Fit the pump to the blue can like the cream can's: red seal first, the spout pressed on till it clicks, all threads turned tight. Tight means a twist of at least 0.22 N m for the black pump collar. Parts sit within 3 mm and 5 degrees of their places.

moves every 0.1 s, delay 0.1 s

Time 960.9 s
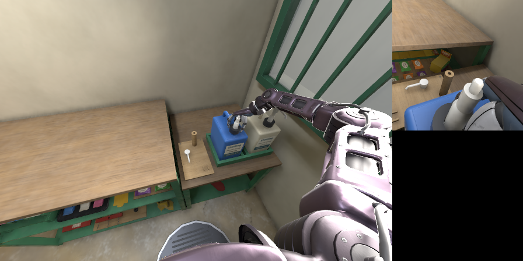C549 R548620361482593468426509567045t512511604i521568605m505569605r492533550l482533546e591558302 E486549

R501500497501542500500e520487478
R501500497501538500500
R500500497500534500500r500501499l500501499
R500500497499533500500
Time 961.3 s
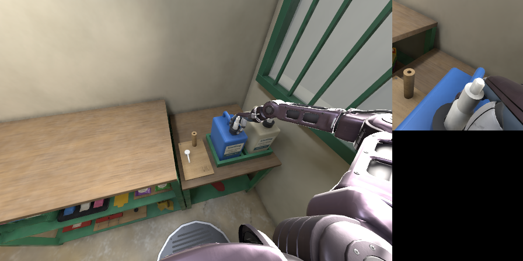C549 R548621361468593483473508596044t513511604i521568605m505568605r491533549l482534544e600554293 E486549

R499500497499534500500
R499500497499536500500
R499500497500540499500t504530492i497484497r500501499l500501499
R499499497500543499500
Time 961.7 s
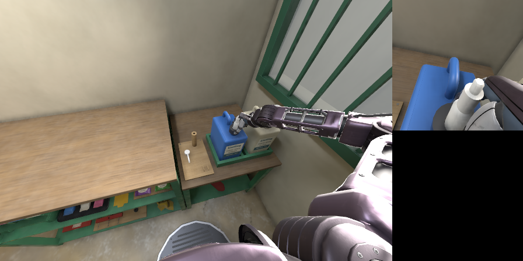C549 R548621361463593499521509597044t512511604i521568605m505569605r492534548l482535544e601553291 E486549

R499499497500545500500
R498500497500543500500
R498500498500536499500t510530492r500501500
R499500498500527499500
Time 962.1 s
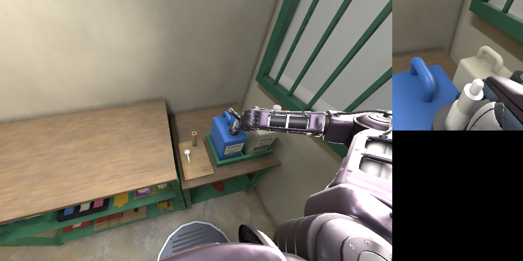C549 R548620361469593521572509569043t505512604i521567605m505569605r492535547l482536543e597555296 E486549

R499500499499515499500t516529493i497484497m499481495
hold
Rt519529493
Rt520529493i496483497
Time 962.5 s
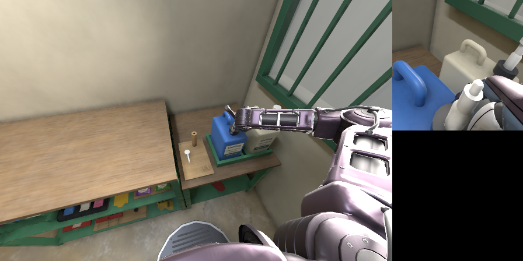C549 R548620361473593525582509556042t503513603i521567605m506568605r492536547l482536543e593555301 E486549

Rt517525495i497486498m499484496
Rt508511500i498494500m499493499
Rt499499500i500501500m500501500
Rt500497500i500503500m500503500
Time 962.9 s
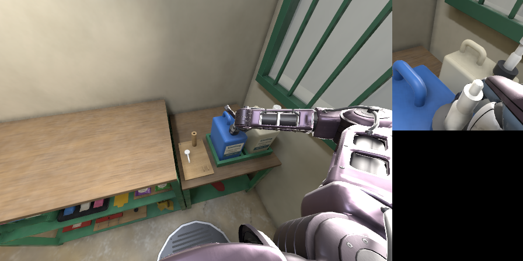C549 R548620361473593525582509556044t504512603i521567606m506569606r492536547l482536543e593555301 E486549

Rt500496500i500505500m500505500
Rt505490500i499509500m500509500r500500501l500498502
Rt507492501i499505500m499506500r500498505l500499502
R500494499t507496501m499500500r500499504l500499503
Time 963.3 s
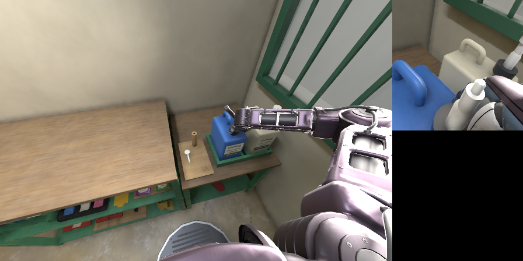C549 R548620361473593525583509555058t505505604i521575606m506576606r492536548l481534544e593556301 E486549

R500486499500498500500t505500501i499499500e504492497
R500471500501492501500r500500502l501498503
R499458500500484502500t502501500l501499503
R494449497500476500500t501501500r500500502
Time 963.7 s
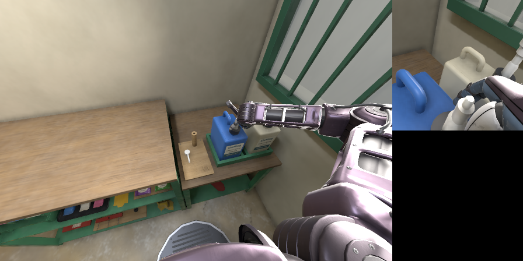C549 R548612361471593523579509561059t512503605i520575606m505575606r492535552l482533547e595553299 E486549

R487448493499470498500r500500502
R476457489499467495500l500500502
R467469486499466492500e498487501
R458486487500466489500r500499501e490487512
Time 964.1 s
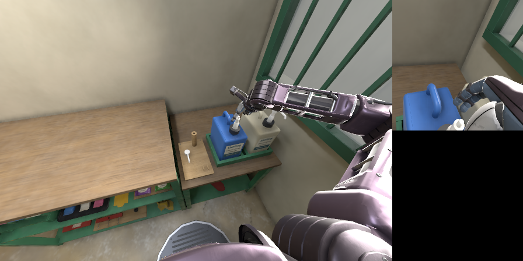C549 R541594357468594509547508588059t512504605i520575606m505575606r492535554l482533549e599548293 E486549

R451501489501466487500
R446514491502467487500
R444522493503468487500
R445530495503468488500
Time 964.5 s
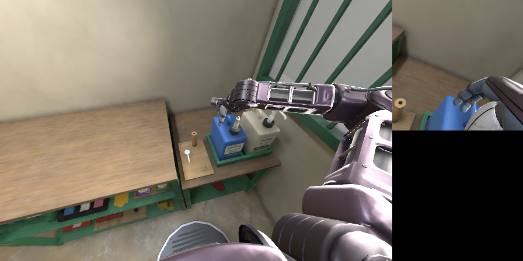C549 R522596353484599499503502600059t512504605i520575606m505575606r492534555l482533550e592544301 E486549

R448537497503468490500e463506529
R455544502503469493500
R462549506502471495500
R470555509501473498500
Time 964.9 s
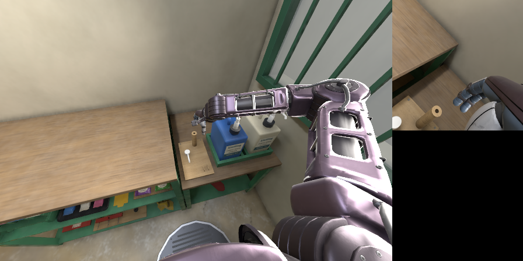C549 R502611353499600499458500591059t512504605i520575606m505575606r492534555l482533550e577546313 E486549

R475557511501474500500e473527513
R478559512501475501500e470526512
R478559513500476501500e463522512
R481556511500480501500e459521511
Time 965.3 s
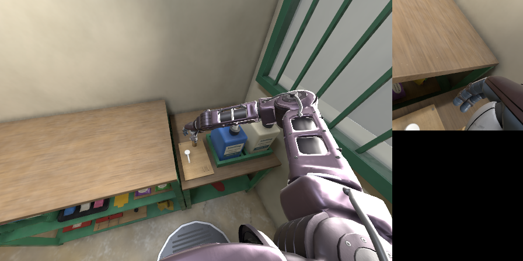C549 R492635357500600499428501570059t512504605i520575606m505575606r492534555l482533550e565557320 E486549

R485553510501483501500e461524507
R490548507501489500500e471532501
R495542505502495500500e481535496
R498535502501498500500e490534493
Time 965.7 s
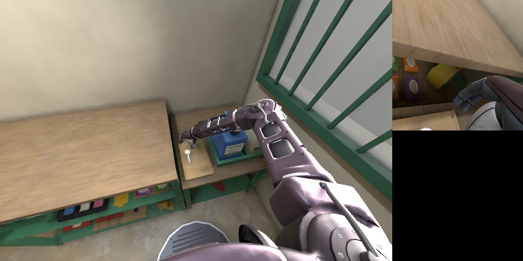C549 R486656361500600499415501553059t512504605i520575606m505575606r492534555l482533550e550567322 E486549

R500526501e496529492
R500515500
hold
hold
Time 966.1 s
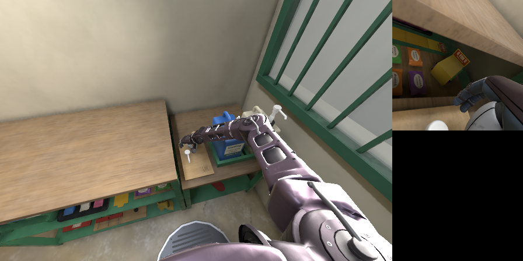C549 R486666361500600500415500552059t512504605i520575606m505575606r492534555l482533550e547578320 E486549

hold
R500504499t500505500i500496500m500495500
R500509498
R500513498i500496500
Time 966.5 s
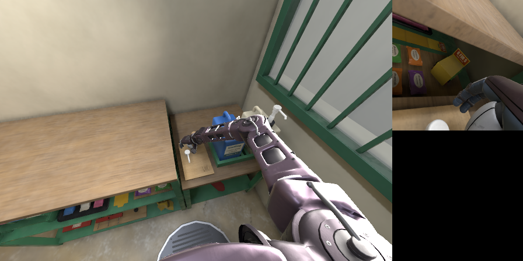C549 R486666361500600500415500552057t512505605i520574606m505574606r492534555l482533550e546579320 E486549

R500514499t500504500m500498499
R500514498t501514499i500494500m500493499r500500498l500500498
R499511498t500505500i500497500m500497500r499500500l500500499
R499506499t500497500i500501500m500502500r500500501l500500501
